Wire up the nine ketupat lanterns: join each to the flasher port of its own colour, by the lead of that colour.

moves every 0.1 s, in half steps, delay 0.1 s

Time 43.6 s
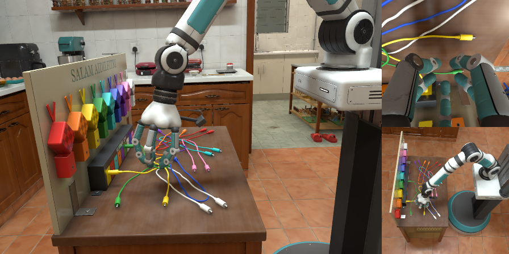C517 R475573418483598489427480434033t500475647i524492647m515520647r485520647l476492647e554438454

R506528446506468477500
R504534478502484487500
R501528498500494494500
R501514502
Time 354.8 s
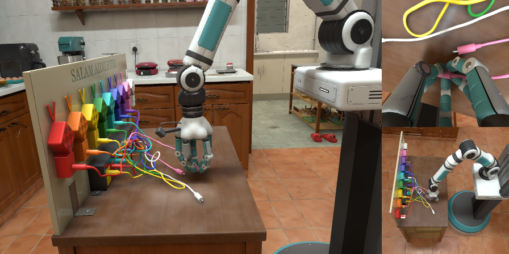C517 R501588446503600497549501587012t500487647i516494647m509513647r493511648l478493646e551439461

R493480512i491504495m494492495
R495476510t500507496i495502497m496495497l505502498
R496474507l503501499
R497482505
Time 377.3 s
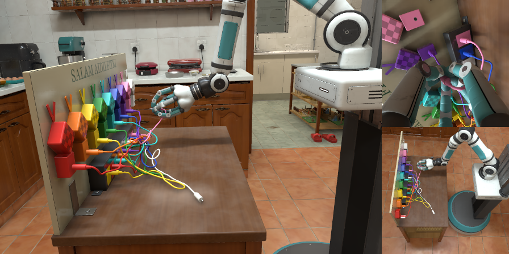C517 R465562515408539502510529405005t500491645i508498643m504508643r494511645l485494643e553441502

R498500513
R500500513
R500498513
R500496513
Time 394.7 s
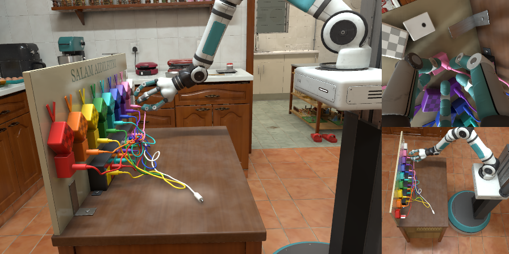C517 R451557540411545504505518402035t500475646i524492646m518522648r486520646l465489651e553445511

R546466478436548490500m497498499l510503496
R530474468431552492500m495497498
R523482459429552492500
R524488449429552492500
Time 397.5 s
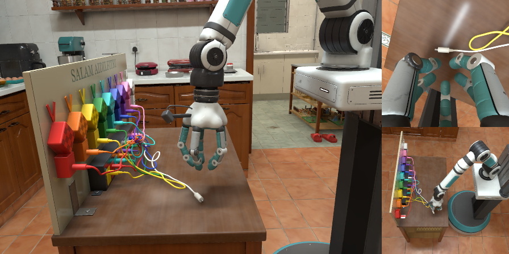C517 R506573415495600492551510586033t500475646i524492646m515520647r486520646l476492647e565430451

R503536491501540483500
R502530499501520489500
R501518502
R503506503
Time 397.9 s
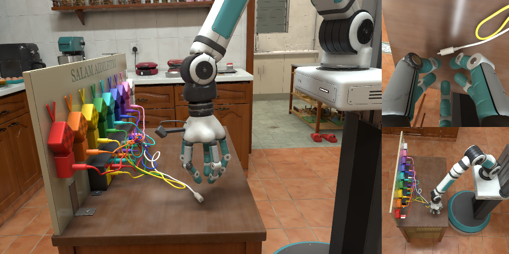C517 R507580413504600492572502569033t500475646i524492646m515520647r486520646l476492647e559436447

R503500503500500500500
hold
R501498502
R499500502
R494506502498500501500
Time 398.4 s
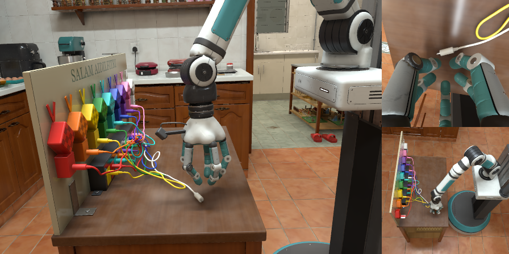C517 R507581413505600492572502569033t500475646i524492646m515520647r486520646l476492647e558437447

R488516502494500500500
R482526503493502498500
R482532503493502496500
R486530502
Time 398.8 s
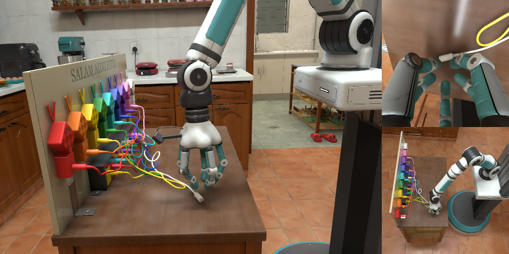C517 R504585413505599489573504569033t500475646i524492646m515520647r486520646l476492647e555440447

R494524502496500499500
R501518502498500501500
R501516502501500502500
R502512501507500504500
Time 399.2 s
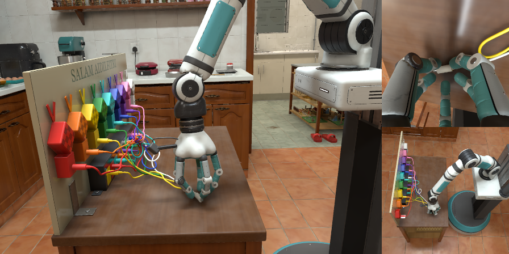C517 R502591413507599486573505568033t500475646i524492646m515520647r486520646l476492647e551445447

R504506499512500507500
R503502497512500507500
R503502497510500505500
R502502499507500504500l501500500
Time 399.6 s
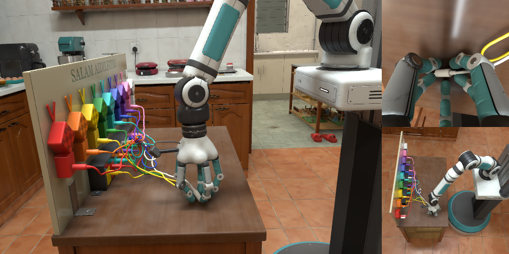C517 R502593413503600493573502569033t500475646i524492646m514519646r486520646l476492646e551446444

hold
hold
hold
Rt500503500i498501500m498498500r502497500l499500500
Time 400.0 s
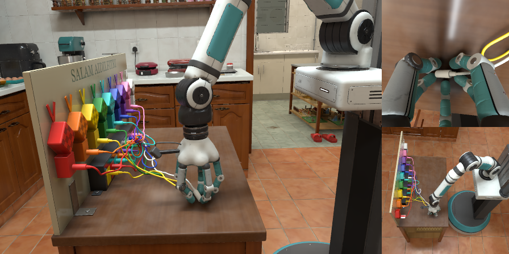C517 R502593412502600496573501569032t500475646i524492646m514519646r486520646l476493646e552446442

R501500504t500505500i496502500m497497500r503496500
R502500501m497496500
R504500499t500505500i496501500m498496500r503496500
R504496499t500505500i496501500m498496500r503496500
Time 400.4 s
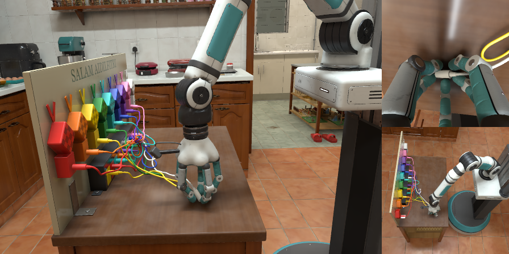C517 R502593412502600497573501569024t500480646i521494646m512516646r488516647l476493646e552446442

R504492499t500505500i496501500m497497500r503496500
R502488501t500505500i496501500m497496500r503496500l499499500
R501484504t500505500i495502500m497496500r503496500
R500482506t500505500i500501500m497496500r503495500
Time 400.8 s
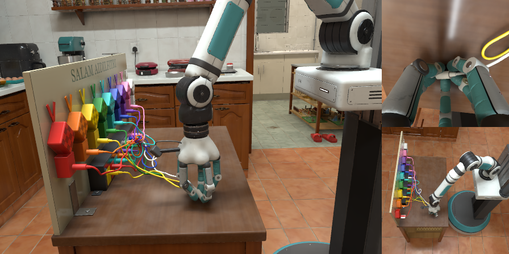C517 R502591412501600497573501569014t500486647i517494647m509513647r491513647l475492646e552445442

R499484509t500501499i498501498m499498498r502497498l501500499
R497484511t500504497i493503496m496494496r505494495l506502498
R498482513t500507495i488504494m494490493r507490492l510503496
R496482514m495491494r507491493
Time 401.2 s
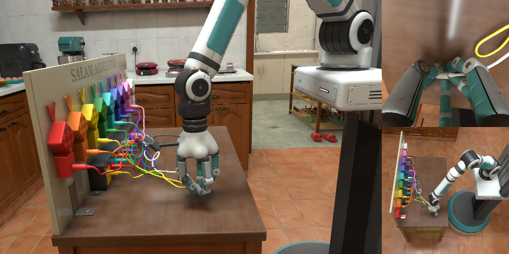C517 R502588414501600497573501569011t500487646i516494646m508512646r492511647l476492645e553443444

R496480514t500507496i493503496m496493496
R497476511i496502497m497495497l502501499
R499476509
R500484506r505491494
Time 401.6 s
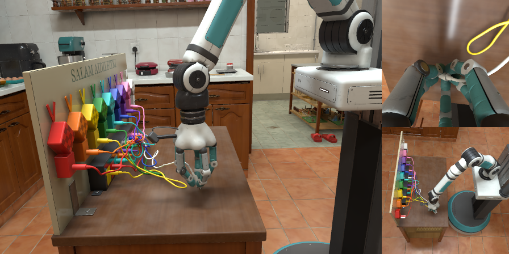C517 R501584416501600496573501569008t500487646i512495645m507509645r493511646l481494644e555440446

hold
hold
hold
R500484506499500502500t500516490i485505490m490486489r512481485l513504493
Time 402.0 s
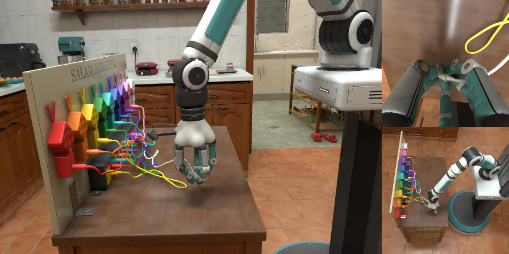C517 R500583416502600497573501569008t500487646i512495644m507509645r493511646l481494644e555439447

R500466515497496505500t500526480i471510477m482474475r520471470l527509481
R501446531497484511500t500532473i464512467m478469464r524465458l535511471
R502430548499470517500i467511469l535511470
R505420570503450524500i471509473m480473468r523465459
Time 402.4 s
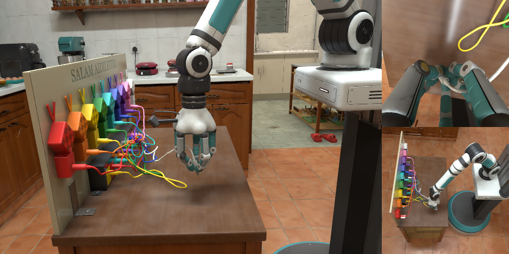C517 R500575421496600495567507574003t500490644i507498642m504506643r494510644l482494643e560434450

R506418588507434529500t500529475i468511467
R507426598514426531500
R507436600520422532500i468511467m479471464r523465460
R504448597524420530500
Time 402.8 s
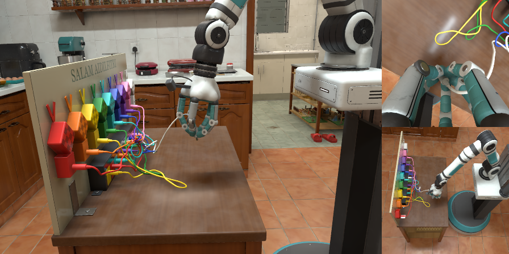C517 R500558440476597495521510597003t500490644i507497641m504506643r494510645l482494643e575421463

R501456594528422529500
R498464589533426527500
R496470583537428526500
R492476584541430523500
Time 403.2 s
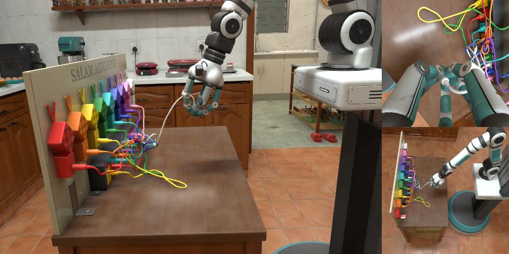C517 R500549459458591496464487593003t500490644i507497641m504506643r494510645l482494643e589414472

R489480589544430522500
R488484590548430521500
R485486588549432518500
R483488587549438516500
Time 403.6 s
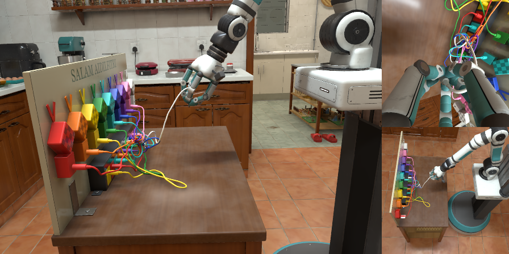C517 R497546477445584500429453553003t500490644i507497641m504506643r494510645l482494643e594413476

R483492582548444515500
R481494583550448514500
R477500591556444512500
R473504598560440511500t501529476r523466460l534512470
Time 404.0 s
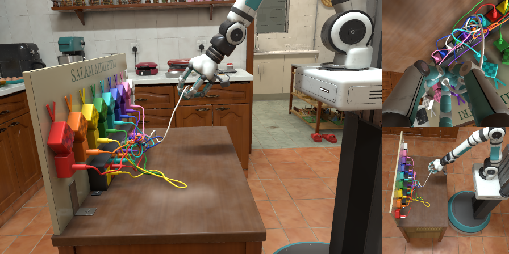C517 R492545495436576504424436499003t500490644i507497641m504506643r494510645l482494643e591414480

R468510602564440512500
R465514605566440511500
R461520606566442511500
R455524608566444511500
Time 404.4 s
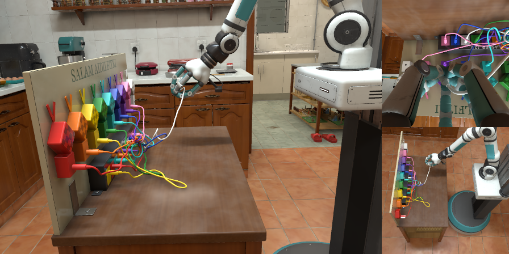C517 R484547517427568507444446438003t500490644i507497641m504506643r494510645l482494643e582418490

R449530607568446511500
R444536603567450513500
R438540598563454514500
R430540594558460514500t501529476r524466460
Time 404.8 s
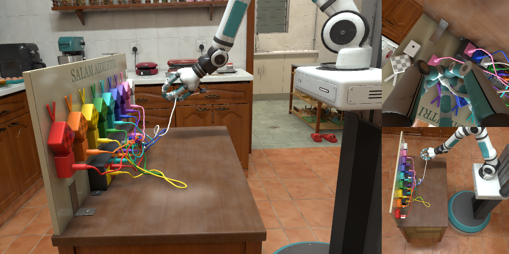C517 R472554540419558507480483404003t500490644i507497641m504506643r494510645l482494643e569429505

R425538583555464515500l535512468
R423532569548470515500
R429522549536480514500
R440512531522488512500
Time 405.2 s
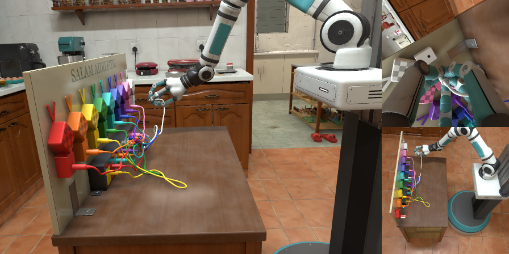C517 R456562557412547505505519402003t500490644i507497641m504506643r494510645l482494643e557446519

R455504518513494509500
R469502509506498505500
R480500504503498503500
R490498501
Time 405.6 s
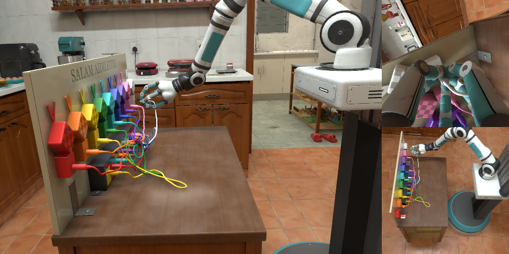C517 R447564561409542505508528404003t500490644i507497641m504506643r494510645l482494643e552455522

R496496501
hold
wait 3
R501498498
R503498495
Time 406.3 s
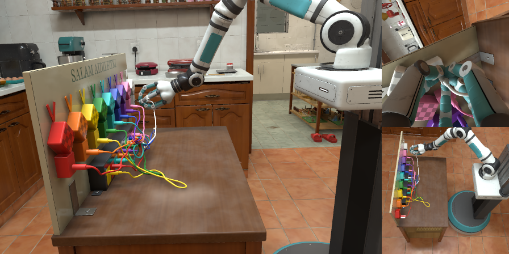C517 R446564561409541504508528404003t500490644i507497641m504506643r494510645l482494643e552456522

hold
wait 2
R500496500
R496498501501498502500
R492500500501494502500
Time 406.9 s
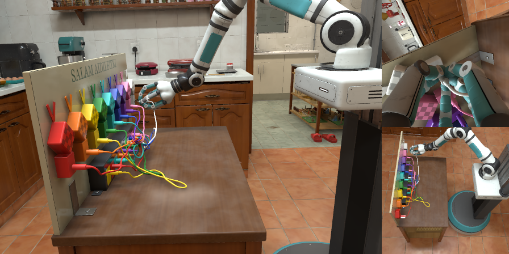C517 R446564561409541504508528404003t500490644i507497641m504506643r494510645l482494643e552456522

R492500500501494502500
R494498500501496502500
R494496500500496500500
R494498500
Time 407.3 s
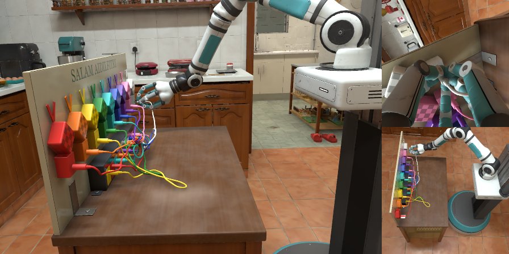C517 R443564561408540501511529405003t500490644i507497641m504506643r494510645l482494643e551458523

R494498500
R491498499
R489498497
R489498497
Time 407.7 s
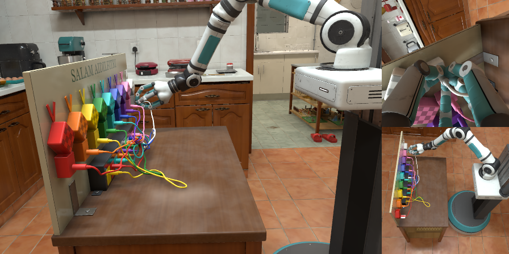C517 R442564561409540500512529405003t500490644i507497641m504506643r494510645l482495643e551459523

R489498497
hold
hold
R496498499t500528477i469511468m480471465r523466461l535511469
R500498500t500520485i477508480m485478477r518473474l528509479
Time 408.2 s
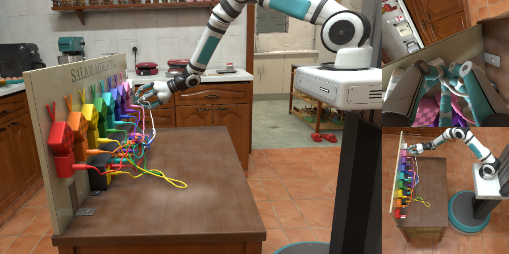C517 R441564561409540500512528405003t500490644i507497641m504506643r494510645l482495643e550459523

Rt500503497i496502497m497495495r505491493l512504495
R499498498501500502500t500490502i512497504m508510503r494506501l499499502
R503496497500500515500t500488503i513496505m509512504r492508502l497499504
R509498495499500530500t500488502i511497504m509512504r491508502l496499503
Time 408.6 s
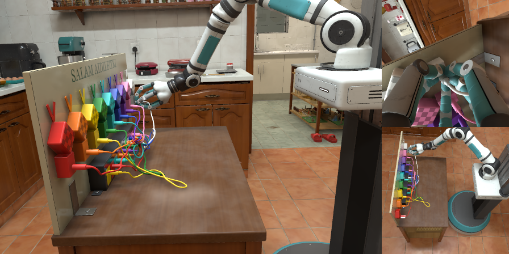C517 R441564561408540500512529405008t500487644i510496643m506508643r494512645l483494644e550459523

R514498498500500535500t500495501m506509503r495505502
R516498499500502535500r499501500
R512498498501502523500t500501500m503503501
Rt500501500m502502501r501499500
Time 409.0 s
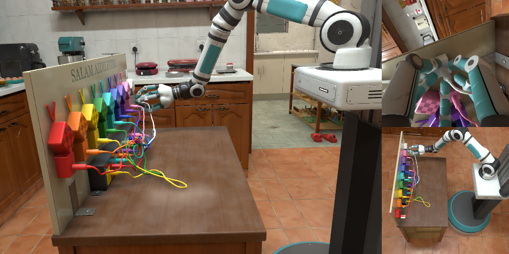C517 R443563561402518500505531405031t500477647i520493646m514520647r486519647l479493647e549466527

Rm501500500
hold
Rm499499500
R502496499t500503500i497501500m498496499r502498500l504501500
Rt500505500i496502500m496495499r503496500l505502500
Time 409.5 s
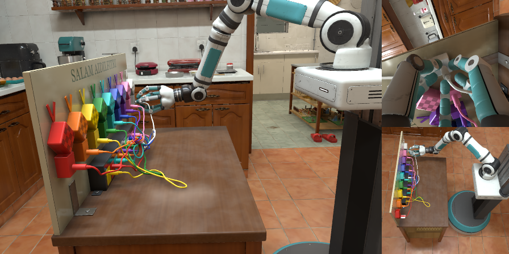C517 R443563561401515501504531405030t500478646i521493646m515520647r487518647l479493647e549468527

R502494499i495502500m496495499r503496500l506502500
Rt500505500i495502500m497496500r503496500l506502500
Rt500505500i495501500m497496500r503496500l506502500
R499498498t500505500i495501500m498496500r503496500l506502499
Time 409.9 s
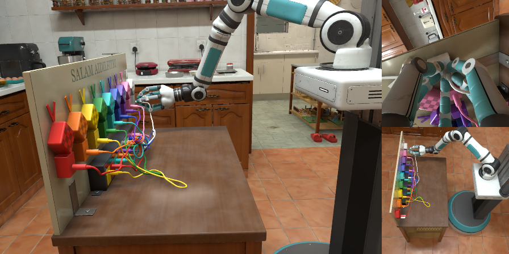C517 R444562561401515501504531405018t500484647i516495647m511515647r490513647l485495647e549467527

Rt500505500i497501500m497495500r504495500l506502499
Rt500505500i500500499m497495500r504495500l506502500
Rt500502500m498497500r501499499l501500500
Rt500513493i480507489m489484489r512484488l519506488
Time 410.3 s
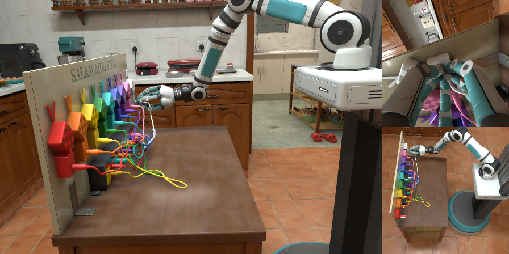C517 R443562561401514501504531405010t500488648i514495647m509512648r493510648l489497648e549467527

Rt500526481i463512472m479470471r521470470l535511470
R499498498t500530477i460513466m476467464r524467464l539512463
Rt500525481i465512471m479471471r522471470l535510469
Rt500526480i463512468m478469468r523470467l536511467
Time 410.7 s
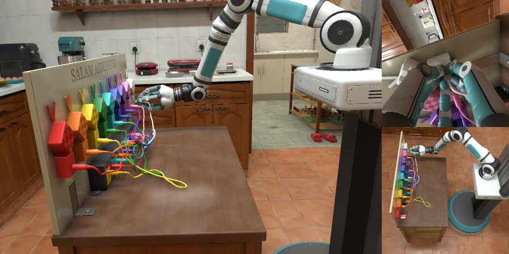C517 R443562561401514501504531405006t500490646i511496646m507511647r493508647l491498647e549467527

Rt500528479i462513466m477468466r524468465l537511465
R496498499t500530475i459514460m476465460r525465459l540512458
R489498499t500533472i457515455m474463455r527464454l543513453
R483498499
R477498499
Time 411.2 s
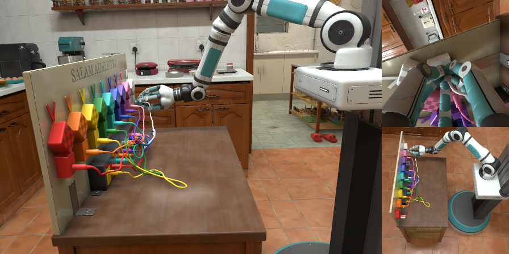C517 R443562561401514501503531405006t500491646i511496646m507511647r494509647l491498646e548468527

R475498499
R475500499
R474500497
hold
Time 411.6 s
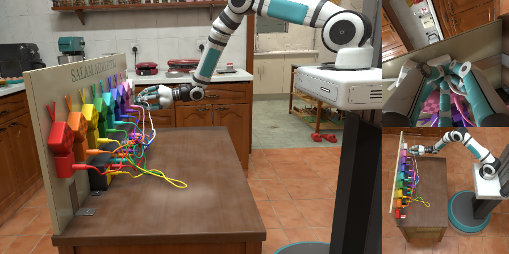C517 R442562561401514501504531405006t500491646i511496646m507511647r494508646l491498646e548469527

hold
R487498500t500530475i460514460m476466460r525466459l540512459
R500498500t500515487i475509479m485478479r515480479l524506479
R504498499t500494498i500501496m500499496r500501496l498498496
R508496498t500486501i512497500m507509500r492511500l486495500
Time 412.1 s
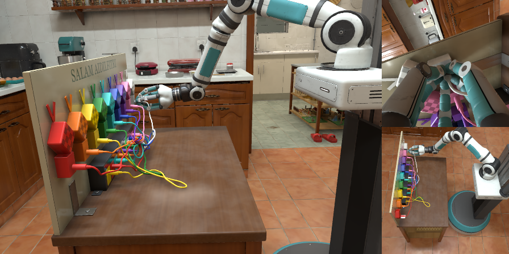C517 R442562561401515501504531405006t500490646i511495646m507511646r493508646l491498646e548468527

Rt500485502i514498501m508511501r492513501l484495501
R508494500i514498502m508511502r492513502l485495502
Rt500496500i506499501m506508501r497505501l494498501
Ri500500501m504505501l499500501
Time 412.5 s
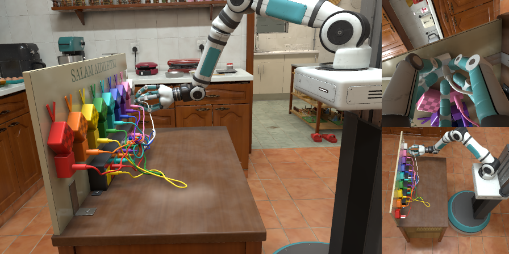C517 R442562561401515501504531405032t500475647i523493646m514519646r486519646l477493646e548467527

Rt500501500i498500500r501499501
Rm501501501
R506498498m500500501l501500500
R510496499m500499500r500499500
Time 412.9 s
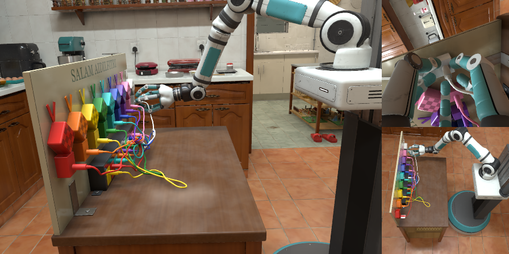C517 R443562561401515501504531405037t500475647i524492647m517524647r485521647l476492647e549467527

R518494499498502499500m499498500
R529492499497504497500m499497500
R548486498496504493500m499497500
R573480499493506490500
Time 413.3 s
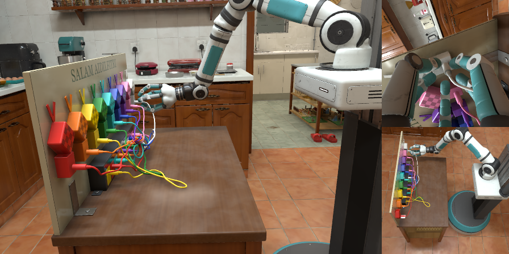C517 R446561561401516502503529404035t500475647i524492647m516522647r485520647l476492647e550464527

R597474496490506482500
R615470488489502472500m500498499
R621468472491498463500m499499500
R617466452494494460500
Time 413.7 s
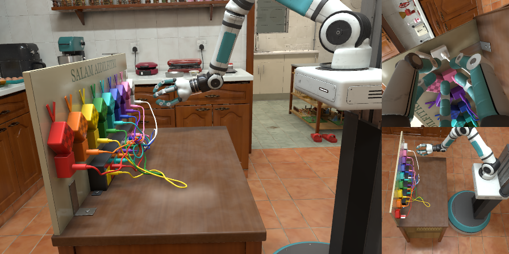C517 R466557560405529504503523403033t500475647i524492647m515520647r485520647l476492647e561448525

R610466435500492458500m499500500
R604466429504490459500
R592468432507490462500
R577474443510490465500
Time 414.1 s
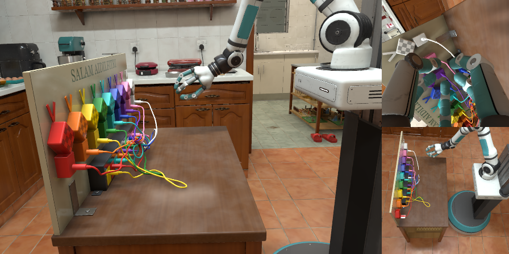C517 R490551547417556500513519403033t500475647i524492647m514519647r485520647l476492647e578427513

R559480461509492474500
R544486478506496486500
R526492490502500493500
hold
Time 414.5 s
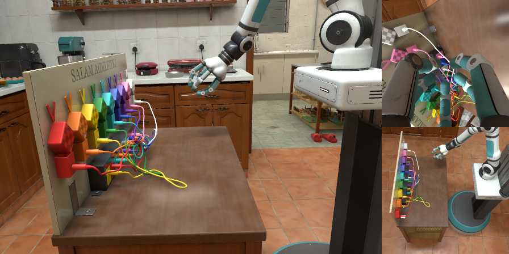C517 R504547538429570500521522405033t500475647i524492647m514519647r485520647l476492647e589418500

R502498499
hold
hold
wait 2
R500500500
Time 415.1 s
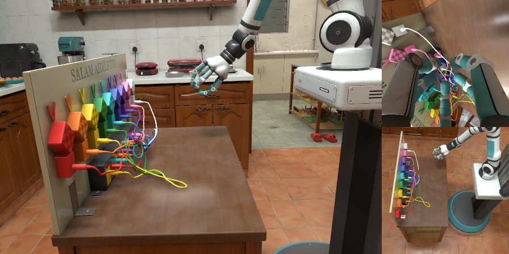C517 R506547538430571501522522405033t500475647i524492647m514519647r485520647l476492647e590417499

hold
R501498502
hold
hold
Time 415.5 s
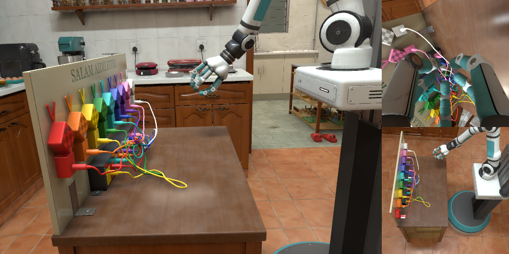C517 R505547538430571500522522405033t500475647i524492647m514519647r485520647l476492647e590417499

hold
hold
hold
hold
